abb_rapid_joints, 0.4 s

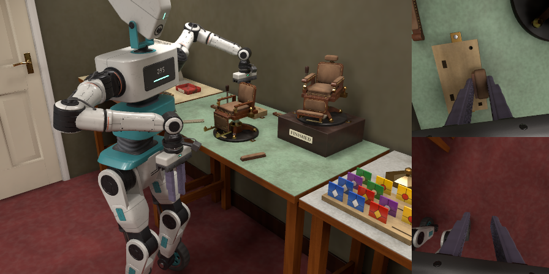R joints 94 65 -105 114 -93 79 -126, 407 -303 53, 0 0 -100, -8 -100 0, 40. L joints 53 116 -75 103 102 -68 -37, 229 610 77, 0 0 -100, -40 -92 0, 25. Torso joints 393. Base. Camera 1087 -1219 753, -48 78 -40, 86 51 -4
T_ROB_R: MoveAbsJ [94.1,64.5,-105.5,113.7,-92.9,78.5,-126.4], vmax, fine, tool0;
T_ROB_R: g_MoveTo 40.0;
T_ROB_L: MoveAbsJ [53.0,115.9,-75.1,103.1,101.6,-68.1,-36.6], vmax, fine, tool0;
T_ROB_L: g_MoveTo 24.6;
Set_torso [392.7];
Set_base [0.0,0.0,0.0];

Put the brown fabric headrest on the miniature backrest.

T_ROB_L: MoveAbsJ [53.4,118.0,-62.8,106.1,104.2,-79.8,-32.8], vmax, fine, tool0;
T_ROB_L: g_MoveTo 0.0;
